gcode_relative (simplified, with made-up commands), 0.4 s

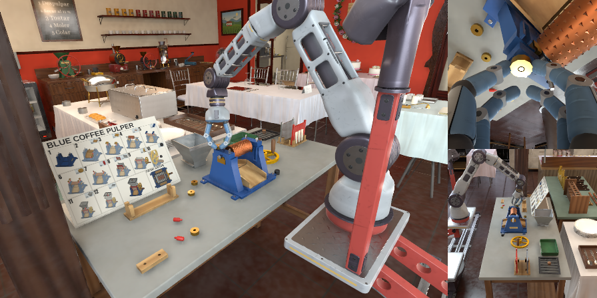R 798 64 180, -18 19 -97, -75 -67 1, 21, tips 18 -19 147, 18 18 146, -18 12 144, -18 -11 144. Base. Camera 107 699 550, 67 -64 -38, -70 -71 -3

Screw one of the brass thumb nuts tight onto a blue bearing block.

G91 G1 X9.2 Y2.9 Z-0.3 A-0.1 B-0.1 C-33.9 S6.0
M100 (thumb) -0.2 0.0 -0.2
M100 (index) 0.0 2.1 0.1
M100 (middle) 0.0 1.0 0.4
M100 (ring) 0.0 -0.9 0.4
